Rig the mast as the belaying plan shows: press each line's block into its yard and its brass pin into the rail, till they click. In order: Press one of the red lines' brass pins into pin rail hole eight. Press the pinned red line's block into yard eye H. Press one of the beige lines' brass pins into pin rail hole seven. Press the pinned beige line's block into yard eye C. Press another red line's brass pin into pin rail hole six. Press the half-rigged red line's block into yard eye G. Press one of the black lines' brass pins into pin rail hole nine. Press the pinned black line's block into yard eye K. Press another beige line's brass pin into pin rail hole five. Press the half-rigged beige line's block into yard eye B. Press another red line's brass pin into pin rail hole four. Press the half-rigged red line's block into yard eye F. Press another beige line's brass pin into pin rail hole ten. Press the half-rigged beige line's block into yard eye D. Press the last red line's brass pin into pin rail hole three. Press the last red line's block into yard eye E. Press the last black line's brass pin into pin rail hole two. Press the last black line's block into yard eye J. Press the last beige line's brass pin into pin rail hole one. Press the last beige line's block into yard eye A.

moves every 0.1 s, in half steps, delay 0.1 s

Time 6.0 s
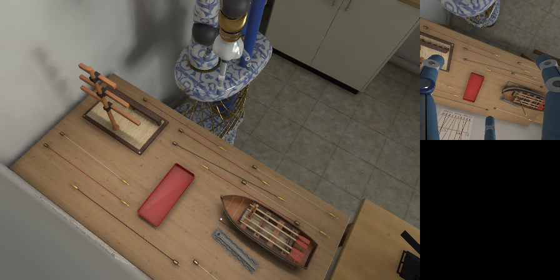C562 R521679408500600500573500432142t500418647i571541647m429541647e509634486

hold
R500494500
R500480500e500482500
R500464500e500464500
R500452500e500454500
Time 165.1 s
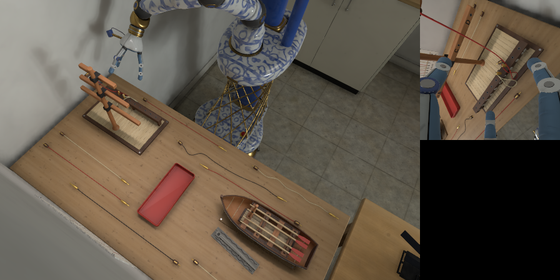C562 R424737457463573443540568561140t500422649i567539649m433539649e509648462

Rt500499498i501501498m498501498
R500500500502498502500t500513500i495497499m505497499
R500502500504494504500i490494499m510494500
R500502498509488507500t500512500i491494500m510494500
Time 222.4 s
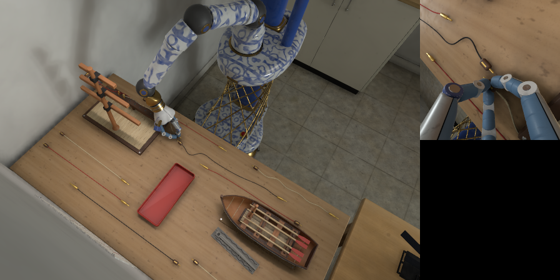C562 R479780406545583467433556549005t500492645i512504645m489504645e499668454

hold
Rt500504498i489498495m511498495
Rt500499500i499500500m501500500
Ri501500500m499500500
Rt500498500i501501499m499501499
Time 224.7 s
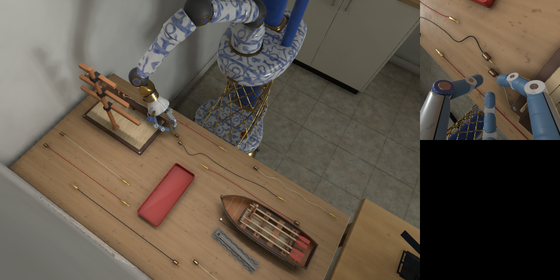C562 R473768412545583466433556549026t500479647i518510646m482510647e499662459

R489480509
R494490504
hold
hold
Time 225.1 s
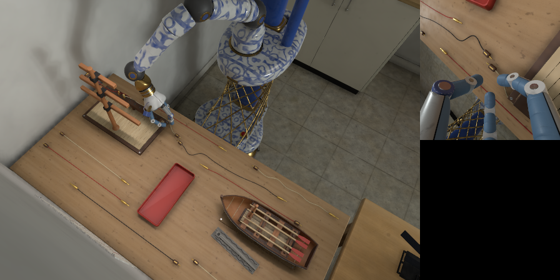C562 R470764413545583466433556549026t500479647i518510646m482510647e499661460

R502500500
hold
R500500500500502500500
R500502500
R500502502
R500502502
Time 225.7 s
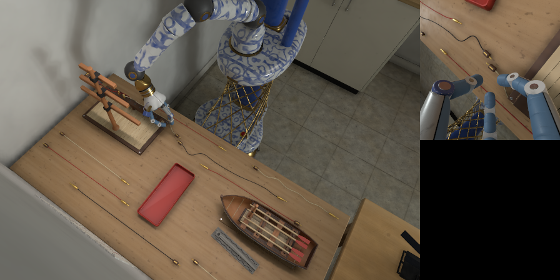C562 R470765413545583466434556549026t500479647i518510646m482510647e499661460

R500502502500502500500
R500502502
hold
R500500500
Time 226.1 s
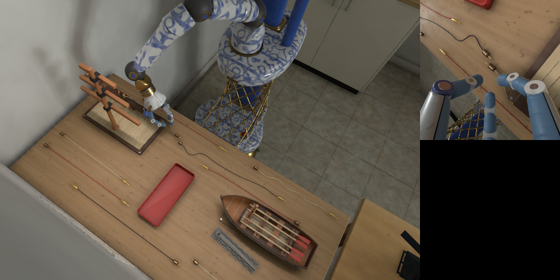C562 R470765414545583466434556550026t500479647i518510646m482510647e499660460

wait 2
R506510496
R511522491
R521538485
R527550480
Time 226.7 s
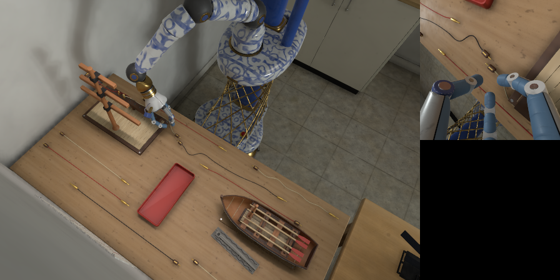C562 R472768412545583466434556550026t500479647i518510646m482510647e499663458

R529550478
R525544480500502500500
R519532485
R513524491
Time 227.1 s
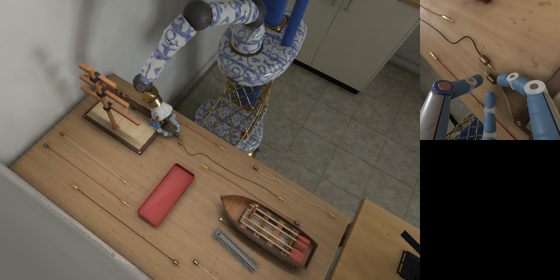C562 R478778408545582466435557550026t500479647i518510646m482510647e499667455

R506516496
R502510500
Ri500501501
Rm499503501
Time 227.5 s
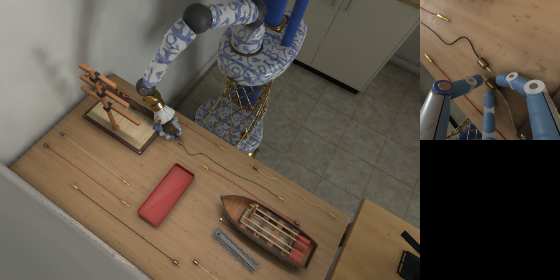C562 R478781407545583466435556550024t500479647i518508645m482508646e499668455

Ri501503502m499504501
Ri501504502m499505501
Rt500503500i499502501m502503501
R502508498t500505500i497500501m503501501
R502512498t500505500i496500501m503500501
Rt500505500m503501501
R502508500t500505500i497501501m503501501
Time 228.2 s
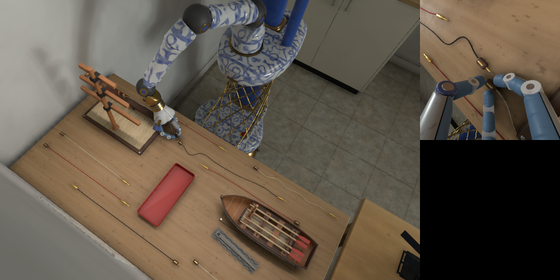C562 R478781407545583465435556550014t500484647i514504645m486505645e498669455

Rt500505500i501504502m499504502
Rt500502499i497502500m502502500
Rt500506496i491499496m508499497
Rt500504497i493500497m506500498
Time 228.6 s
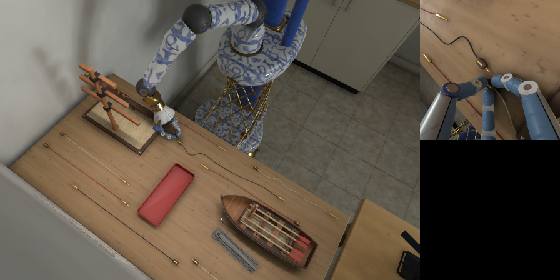C562 R479781407545583465435556550010t500488646i512504645m487504645e498669455

Rt500505498i492499498m507500498
Ri491499497m508499497
R502502500t500505498i490498496m509499496
R502498500t500506497i489498495m511498495
R502490500t500506497i488497494m512497495
R502480500i487496493m513496494e512488495
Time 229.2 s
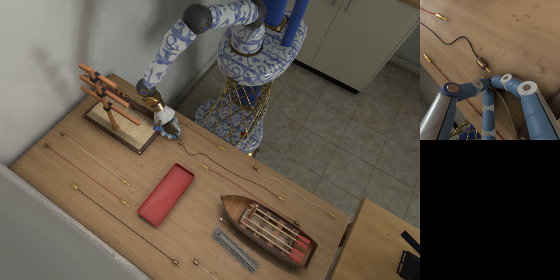C562 R479781407545583466435556550007t500492644i512504645m487504645e499668455

R500468500t500504498i485495492m515496493e514480499
R500462500i484495491m516495491
R498466500t500504498i483495490m517495490
R500474500i481495490m518495490
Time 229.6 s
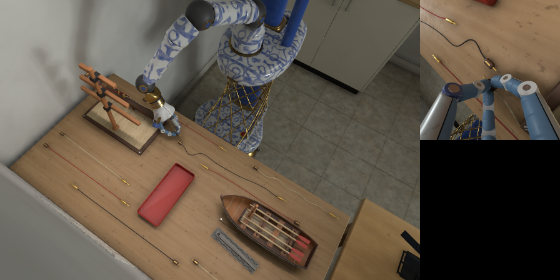C562 R479774407544583465435556550005t500493644i512503645m488504645e501664455

R500486500t500505498i480494489m519495490
Ri479494488m520494489
Rm520494488
Rm521494488
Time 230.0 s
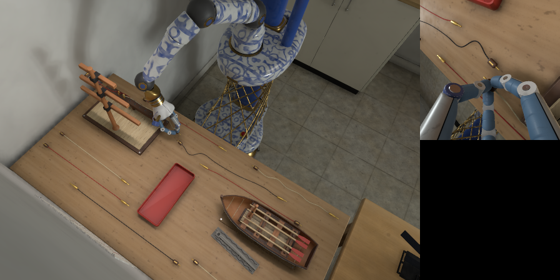C562 R479772407545583466435556550004t500494644i511503645m488504645e502663455

R500498502i479495487m521495488
R498490504500504502500
R497476508502508502500t500503498
R493456513504516502500i479496488m521496488
R487440519504524504500
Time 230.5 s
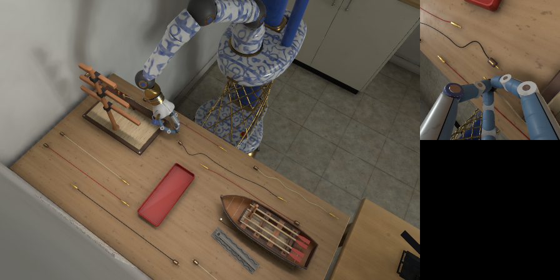C562 R478769408543583465436555554004t500494643i511503645m488504645e504658457

R484420525504530506500t500503499
R482410531506534506500i479497488m521497488
R480404531506538504500t500502499
R480404529504538504500
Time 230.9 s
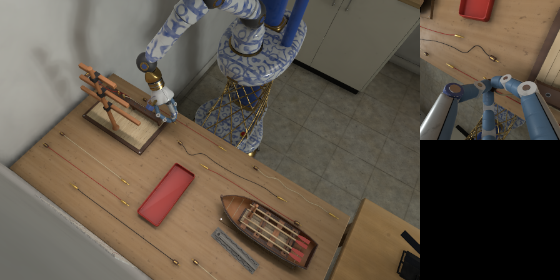C562 R474752414530586459449551569004t500495644i511504645m488504645e513643465

R480402531502538504500
R480404531500536504500t500501500i478496488
R478408532500536502500i478497487
R474416532500538502500m522497488
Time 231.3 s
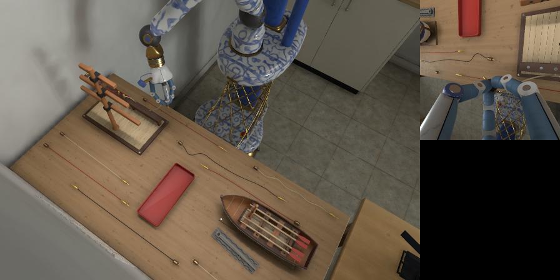C562 R470734419517587454466549580004t500494644i511504645m488504645e522633473

R464434532498538502500t500501500
R452458535496540502500m522497487
R434490538494540500500t500500499
R422512539494538500500t500500499i477497487
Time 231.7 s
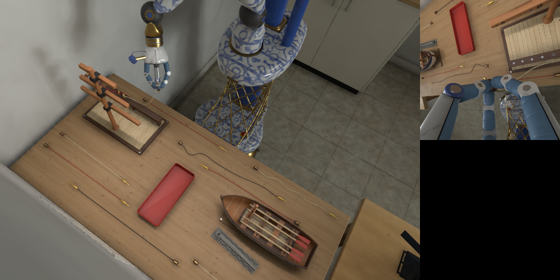C562 R460719427500586449492551586004t500494644i511504645m488505645e528627481

R414528540492538501500t500500501
R411536542490540503500
R409540542488540503500i477497486
R411540542488538503500t500500499m523497487
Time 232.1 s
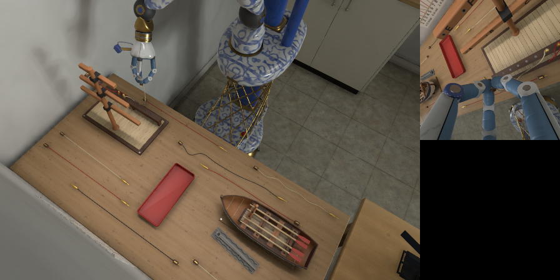C562 R442725435484583446516556581004t500494644i511504645m488505645e519631480

R412540540488536503500e449532491
R416538536486536503500e449536491
R423534521488530503500
R436530506490522501500t500500501
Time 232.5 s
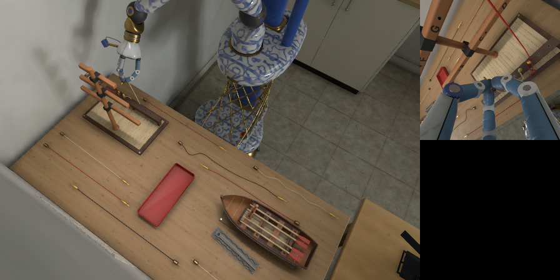C562 R423734443470578445535563569005t500494643i511504645m488505645e508639478

R449524489494514500500
R462520474496508502500
R474514468
R480510471
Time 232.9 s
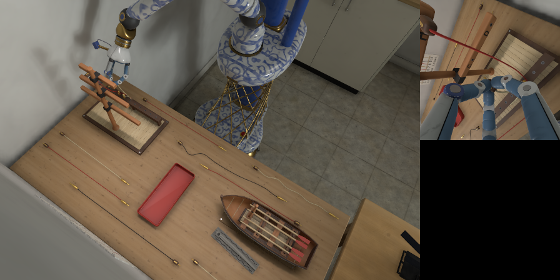C562 R413738440465575445541566563005t500494644i511504645m488505645e502645475

R485506479
R491506487
R495502492
hold
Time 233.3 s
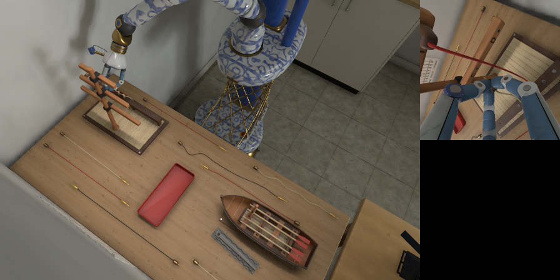C562 R410740436464575445541566563005t500494644i511504645m488505645e501647474

hold
hold
hold
R498498494502502506500
R495498488505504512500
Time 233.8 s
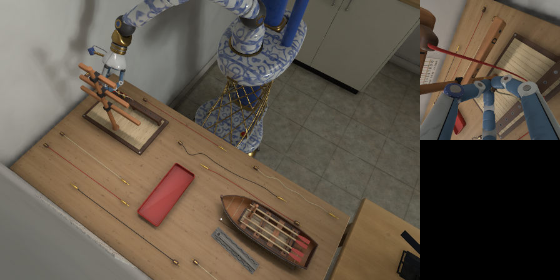C562 R410740436463575445540566563005t500494644i511504645m488505645e501647473

R493498482507504516500
R493498484507504516500
R493498488505504510500
R495498492
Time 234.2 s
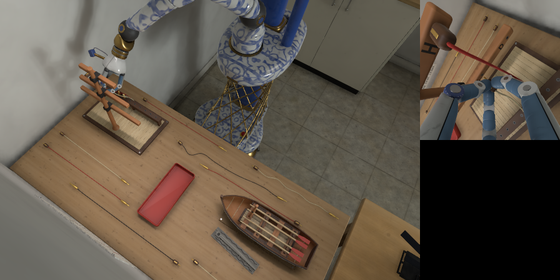C562 R408739433454573449535567565005t500494644i511504645m488505645e503646471

R496500494
R496500496500500498500
R496500496493500488500
R496502498485500479500
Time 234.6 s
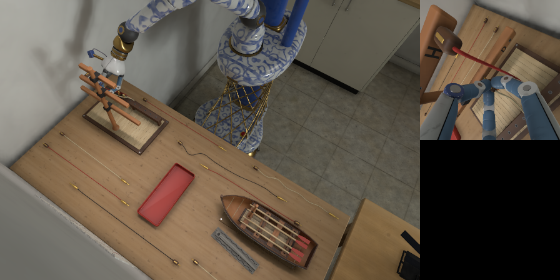C562 R407739432456574449538567564005t500494644i511505645m488505645e502648471

R494502500480498473500
R494502500482498475500
R498504498494500496500t500509495i482491490m518491490
R502502494505500518500
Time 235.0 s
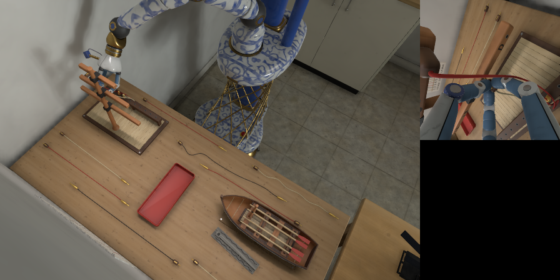C562 R407740432466573441546568557004t500495644i511505645m488505645e497651473

R506500494516500527500
R503500492520500523500
R498500494508500505500i481492489
R494500496491500485500
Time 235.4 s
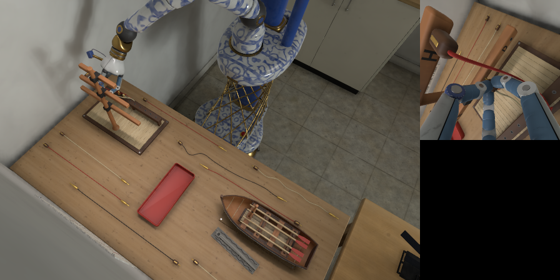C562 R407740431456573448537568564003t500497643i511504646m488504645e501648472

R492504501478500477500t500506496
R494506498475500482500t500507496
R496506494488500501500
R497504492505500516500
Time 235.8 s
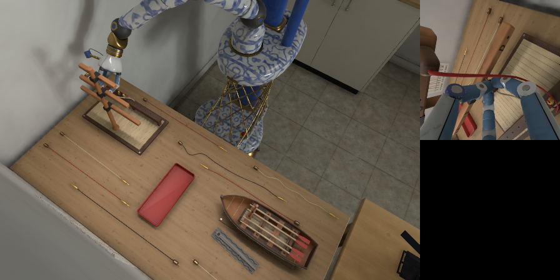C562 R407740431464570438545571554002t500498642i511504646m488504645e497651475

R499502490509500515500
R499504492
hold
hold
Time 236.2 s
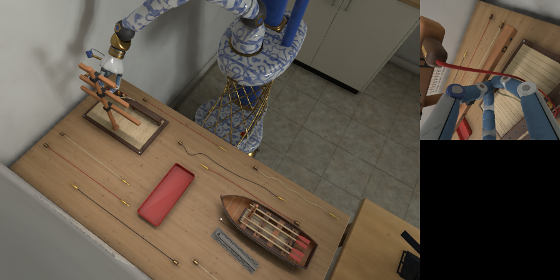C562 R407740431460570441540572557002t500498642i511504646m488504645e498649474

R499502492515500509500t500507495i478490486m521490487
R499502490523502515500t500509494i477489484m523489485
R499502492508502503500i476489484
R496504496485500489500
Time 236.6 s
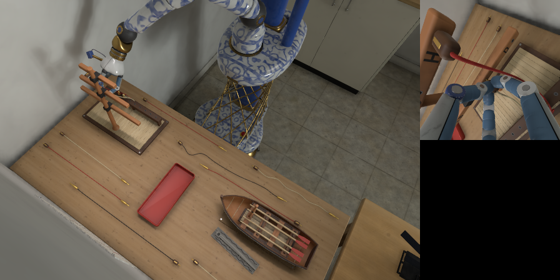C562 R407739430456572447537569562001t500498642i511503645m488504645e501648472

R490508499475498480500e469524514
R492506499475500482500
R496504494494500496500
R497502490511500511500
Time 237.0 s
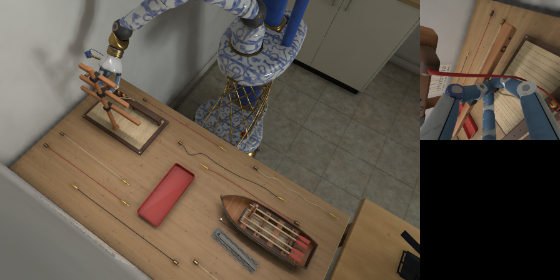C562 R406740431463568437544573553001t500498642i511503645m488504645e497651475

R499502490513500513500
hold
hold
hold
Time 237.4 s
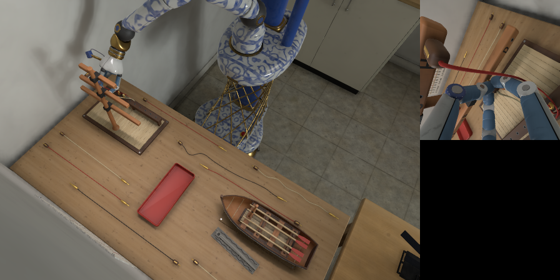C562 R406740430459570441540572557001t500499642i511503645m488504645e499650473

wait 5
R498504494502500500500
R498504494506500498500t500510494i474489483m525488484
R500502496510500495500t500510493i474488482m525488483
R500502500508500495500
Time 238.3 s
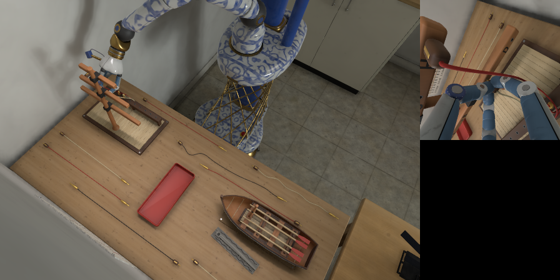C562 R407740430460571443541570559001t500498642i511503645m488504645e499650472

R502502502t500508495i480491488m520491488
R502502502502500498500t500503499i493497497m507497497
Rt500500499i500501500m500501500
Rt500499500i501501500m499501500
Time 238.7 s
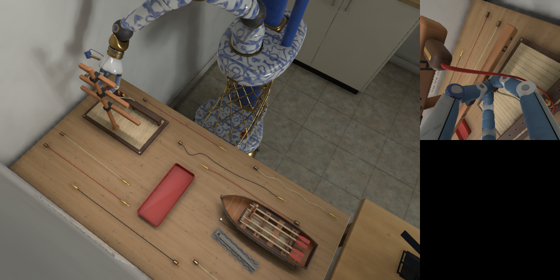C562 R407740431462574444542568560003t500497642i512503646m488503646e500650472

Rt500498499i501501499m499501499
Rt500498500i501502499m499502499
Rt500492502i504504500m496504500
Rt500489503i505506500m495505500
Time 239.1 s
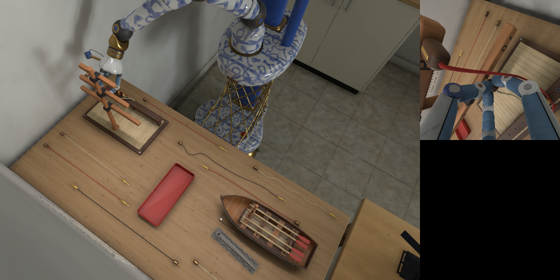C562 R407740431462574445542567560008t500495642i514504645m486505645e500650472

Rt500489503i503504501m497504501
Rt500492503i501503501m499502501
Rt500495502
R504500506
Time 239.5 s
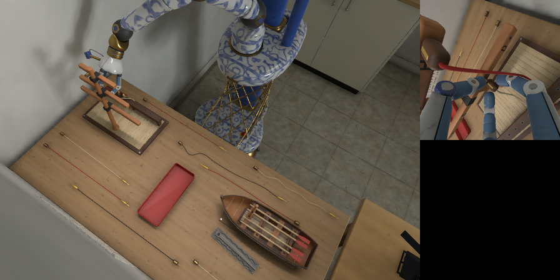C562 R407740431462574445542567560023t500482646i518509646m482510646e500650472

R507500512
R513500519498500502500t500499500
R518502527494502502500
R518504527480504505500
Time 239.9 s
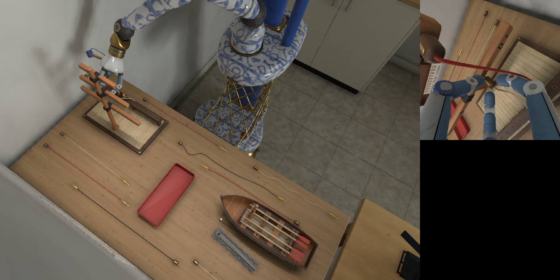C562 R409740434461573444542568560024t500480646i518510647m482510646e500647474

R516508523466508508500
R513510521455510513500
R511512519447510514500e464526528
R509514517443510514500
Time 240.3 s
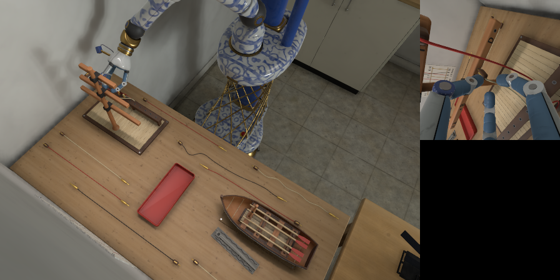C562 R412741437454558432541581542024t500480646i518510647m482510646e497647481

R507514516441510514500t500502500i497499500m502499500
R505512514443508514500t500505500i495498500m504498500
R503510508447504512500i495498500m504498500
R500508500456500509500t500505500i495497500m504498500
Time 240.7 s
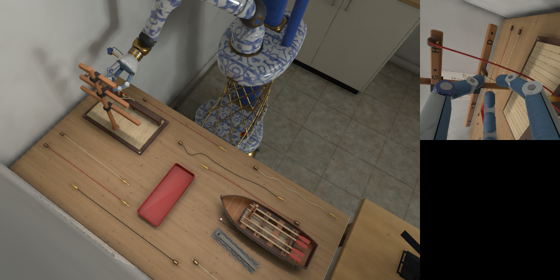C562 R413743440444518419533594498018t500483646i515509647m484508647e484661487

R498504498470500508500t500505500i495497500m504498500
R500502498484500505500t500505500i495497500m504498500
Rt500505500i495497500m505498500
Rt500505500i495497500m505498500
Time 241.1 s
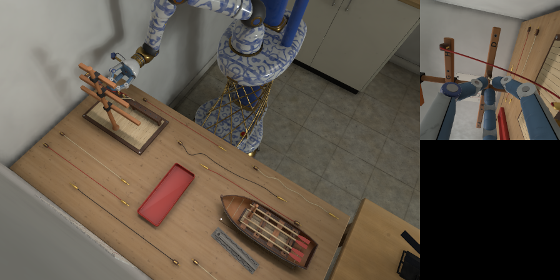C562 R413743440444501417529594481007t500489647i509506647m489506647e480668489

Rt500505500i495497500m505497500
Rt500504500m505497500
Rt500503499i496497498m503498499
R502500498t500506497i492495495m506496496
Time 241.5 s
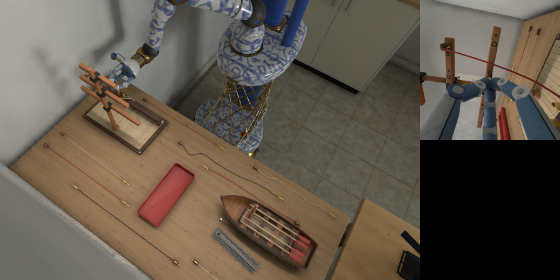C562 R413743440444500417529594481000t500493648i506504648m493504648e480668489

Rm506496496
hold
Ri493496496
hold
Rt500505498
R498500494
R493498486500498498500i494496496
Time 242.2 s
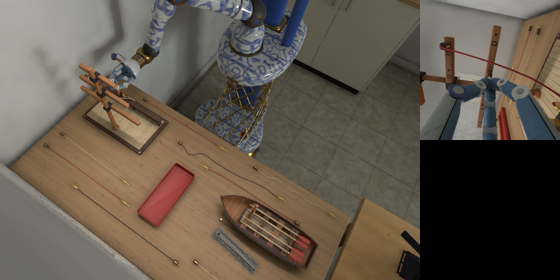C562 R413743439444501417529594481000t500493647i506504648m493504647e480668489

R489498479
R486498477t500504497
R486500477
R487498479t500510494i486492491m513493492
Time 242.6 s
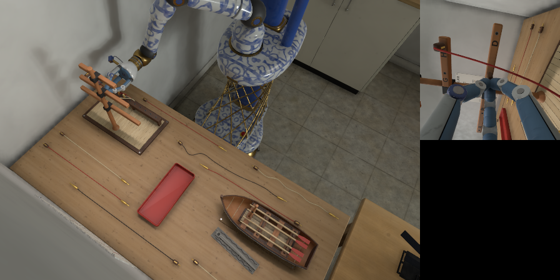C562 R410743435445501417530594481000t500493647i506504647m493504647e480669487

R487500483t500523485i471483476m528484477
R486498475t500533474i461478458m539478458
R484498471t500534473i460476456m539478456
R482496469
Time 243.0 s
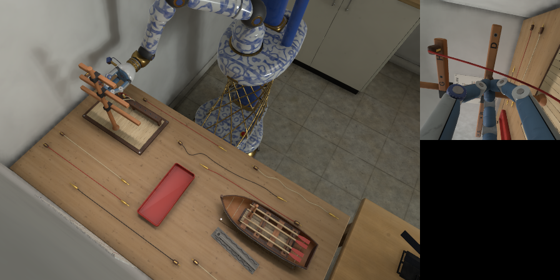C562 R409743434444502417530594482000t500495646i504504646m494503646e480670487

R482496467i461476457
R482496467
hold
hold
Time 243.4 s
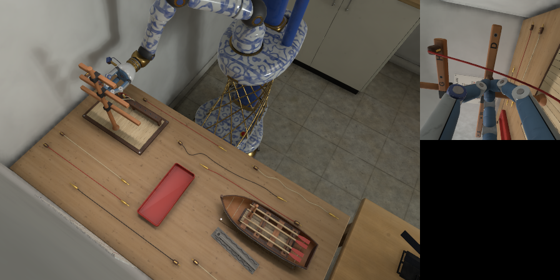C562 R409743434444502417530594482000t500495646i504504645m493503646e480670487

R484496471t500530477i464478463m537480462
R486496475t500516488i479486482m523488481
R493496482t500498498i500498497m503499496
R500496494t500491501i508503501m494504500
R509496507t500491502i509504503
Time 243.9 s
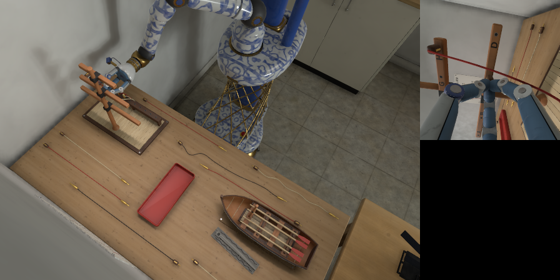C562 R409743434445502417530594482000t500492645i505504644m492503645e480669487

R518498523t500495502i510505504e500496504
R518500529i506503502
R515500521i501500500
R509500511
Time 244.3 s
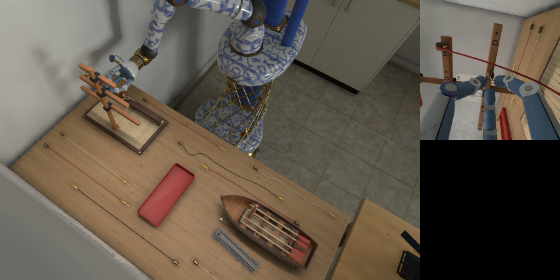C562 R412743438445501417530594481014t500486647i514508647m488507646e480668488

R502498504i498499499
hold
Ri499500500
hold
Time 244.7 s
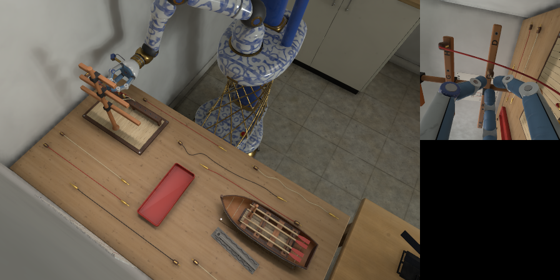C562 R413743439445501417530594481013t500486647i512507646m488507646e480668489

hold
hold
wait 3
Rt500506499i496497500m504498500
hold
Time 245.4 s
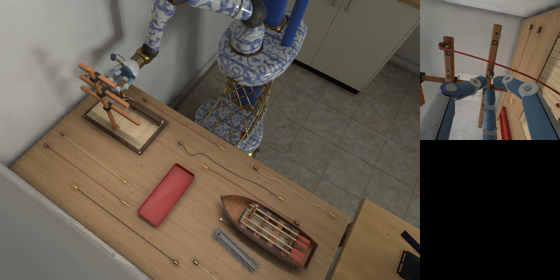C562 R413743439445501417530594481011t500487647i512507647m488506646e480668489

Rt500506500i495497500m504498500
Rt500505500i495497500m504498500
Rt500505500i495497500m504498500
Rm505498500
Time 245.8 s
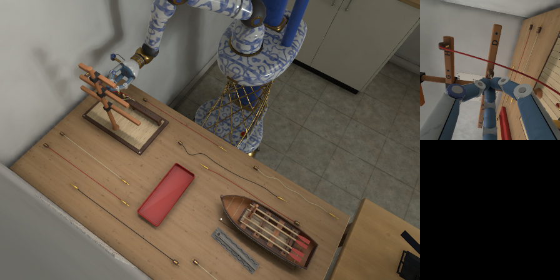C562 R413743439445501417530594481000t500493647i507504648m492505647e480668489

R498500496t500504498i495497497m504498498
R495500488t500506497i492496495m506496496
R491500483i493496496
R489500479i493495496m506496497
